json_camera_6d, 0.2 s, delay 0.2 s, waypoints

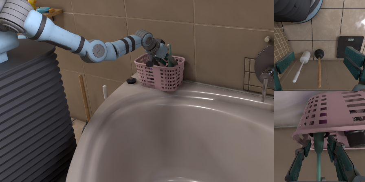R 150 -138 1585, 53 34 77, -75 -23 62, 44. L -501 -71 1763, 10 89 45, -81 -19 56, 120. Camera 740, -10 -89 -45
{"right": {"position": [0.150, -0.138, 1.585], "rotation": [-0.387, 0.912, -0.136, -0.752, -0.227, 0.619], "gripper": 0.044}, "left": {"position": [-0.501, -0.071, 1.763], "rotation": [-0.581, 0.419, -0.698, -0.807, -0.189, 0.559], "gripper": 0.120}}

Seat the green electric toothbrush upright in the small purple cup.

{"right": {"position": [0.103, -0.168, 1.517], "rotation": [-0.388, 0.911, -0.138, -0.753, -0.227, 0.618], "gripper": 0.075}, "left": {"position": [-0.500, -0.072, 1.763], "rotation": [-0.581, 0.420, -0.697, -0.807, -0.189, 0.559], "gripper": 0.120}}
